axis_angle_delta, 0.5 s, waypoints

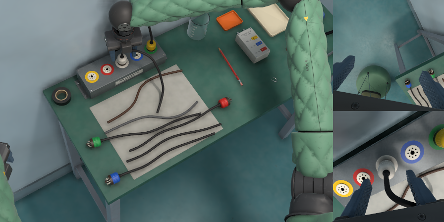R 719 -591 105, 0 0 -100, -87 -48 0, 59. L 876 -34 318, 0 0 -100, 0 -100 0, 110. Camera 504 235 1424, 2 -45 -89, -97 -22 9

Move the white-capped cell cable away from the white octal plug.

right position: -0.7 0.5 2.9; rotation: 0.00 0.00 -1.00 44.1; gripper: 5.9
left position: 0.0 0.0 0.0
